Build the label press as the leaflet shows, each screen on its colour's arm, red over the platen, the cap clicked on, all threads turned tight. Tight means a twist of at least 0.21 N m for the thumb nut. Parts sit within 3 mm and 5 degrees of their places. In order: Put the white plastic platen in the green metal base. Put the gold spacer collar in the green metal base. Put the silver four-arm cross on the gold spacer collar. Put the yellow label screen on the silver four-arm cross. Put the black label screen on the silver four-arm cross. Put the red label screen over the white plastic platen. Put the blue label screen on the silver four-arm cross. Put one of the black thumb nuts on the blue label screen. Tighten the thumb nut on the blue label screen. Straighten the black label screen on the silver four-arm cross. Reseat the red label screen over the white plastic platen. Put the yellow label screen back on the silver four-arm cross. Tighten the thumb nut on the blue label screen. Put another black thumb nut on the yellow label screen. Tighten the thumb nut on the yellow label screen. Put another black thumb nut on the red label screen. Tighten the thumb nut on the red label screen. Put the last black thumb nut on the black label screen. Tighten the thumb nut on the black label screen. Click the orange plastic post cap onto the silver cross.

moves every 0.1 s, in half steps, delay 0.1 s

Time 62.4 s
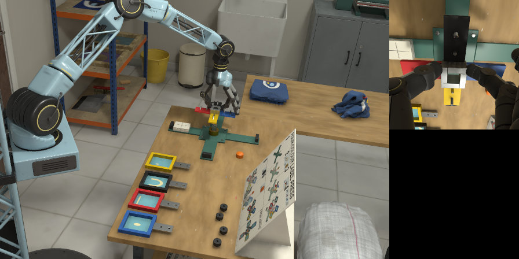C532 R539747706500600499598500483035t500470675i530594676m500528677r470597676e444628665

hold
hold
R502502499499500498500
R500504497496500498500
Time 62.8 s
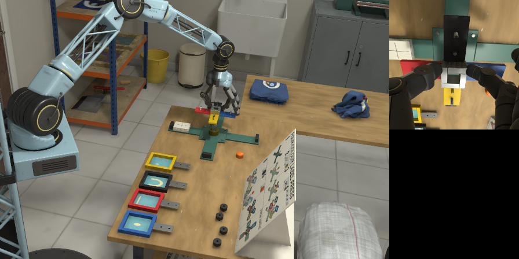C532 R540747706500600499599500483035t500470675i530594676m500528677r470597676e444628665

R500510497
R500514500
R499518498
R499522498
